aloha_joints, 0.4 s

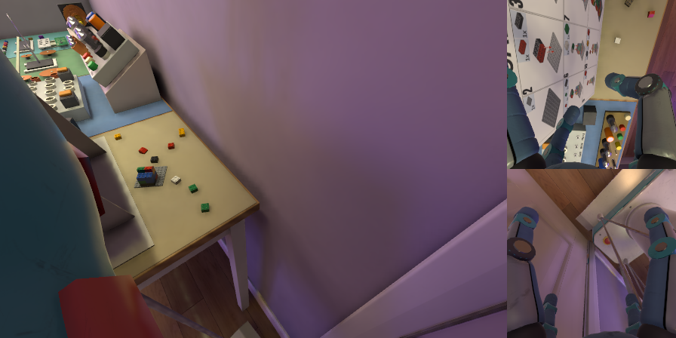R joints 11 39 -86 97 -164 60 172, 122 -221 670, -1 0 -100, 0 100 0, 126, tips 0 -73 123, 72 0 123, 0 72 123, -72 0 123. L joints 50 147 -110 115 123 -52 1, 10 622 1080, -10 -14 -99, -70 -70 17, 43, tips 0 28 123, 96 0 108, 0 -28 124, -95 0 110. Torso joints 590. Base. Head 47 45. Camera 131 60 1187, 48 52 -71, 73 -68 0
[0.868, 2.559, -1.924, 2.010, 2.147, -0.907, 0.024, 0.34, 0.000, 0.028, 0.123, 0.096, 0.000, 0.108, 0.000, -0.028, 0.124, -0.095, 0.000, 0.110, 0.200, 0.677, -1.504, 1.700, -2.862, 1.047, 3.004, 1.00, 0.000, -0.073, 0.123, 0.072, 0.000, 0.123, 0.000, 0.072, 0.123, -0.072, 0.000, 0.123, 0.590, 0.000, 0.000, 0.000, 0.820, 0.785]

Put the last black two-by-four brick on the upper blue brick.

[0.523, 2.454, -2.138, 2.251, 2.140, -0.252, -0.075, 0.34, 0.000, 0.029, 0.123, 0.096, 0.000, 0.108, 0.000, -0.028, 0.123, -0.097, 0.000, 0.108, 0.200, 0.677, -1.504, 1.702, -2.862, 1.049, 3.004, 1.00, 0.000, -0.073, 0.123, 0.072, 0.000, 0.123, 0.000, 0.072, 0.123, -0.072, 0.000, 0.123, 0.590, 0.000, 0.000, 0.000, 0.818, 0.784]
